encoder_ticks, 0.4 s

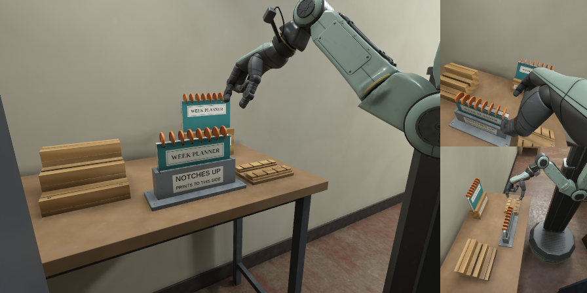R joints 88 -3 135 18 -87 18, 206 -438 1062, 44 -8 -90, -3 -100 8, 44, tips 19 13 148, 19 100 150, 8 53 89, -13 49 80. Torso joints 740. Base. Camera 556 127 1112, -45 -85 -27, -88 47 -1
3046,2017,3588,2249,1054,2258,44,19,13,148,19,100,150,8,53,89,-13,49,80,740,0,0,2048

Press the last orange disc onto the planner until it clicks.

3104,2010,3673,2293,965,2245,44,19,13,148,19,100,150,7,53,89,-13,49,80,740,0,0,2048
